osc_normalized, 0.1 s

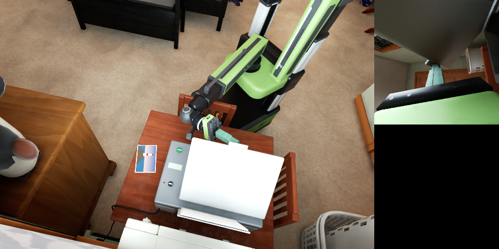R 577 436 329, -20 93 31, -6 31 -95, 0. Camera 983 625 1053, -34 -41 -85, -84 54 8

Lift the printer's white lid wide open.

[0.072, 0.076, 0.067, 0.080, 0.024, 0.000, 1.00]
